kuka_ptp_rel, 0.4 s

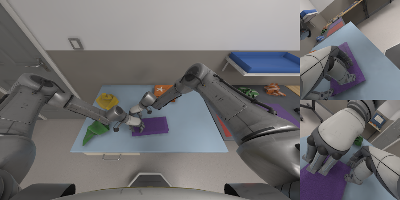R joints 86 14 -132 74 19 17 67, 554 110 803, -5 -1 -100, -9 100 -1, 28, tips 15 29 134, 25 72 136, 6 73 135, -11 73 131. L joints 72 48 -124 103 -19 2 83, 457 95 801, -5 -1 -100, -10 99 0, 27, tips 15 -29 134, 25 -73 135, 6 -73 135, -11 -73 131. Torso joints 802. Base. Head 0 48. Camera 136 1 1499, 67 0 -75, 0 -100 0

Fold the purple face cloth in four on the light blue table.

R: PTP_REL {A1 -1.44, A2 -0.64, A3 -0.06, A4 -1.36, A5 -0.04, A6 -0.02, A7 -0.60}
R: GRIP(27.9)
L: PTP_REL {A1 -1.52, A2 -0.46, A3 0.63, A4 -1.25, A5 -0.09, A6 0.14, A7 -0.77}
L: GRIP(27.1)
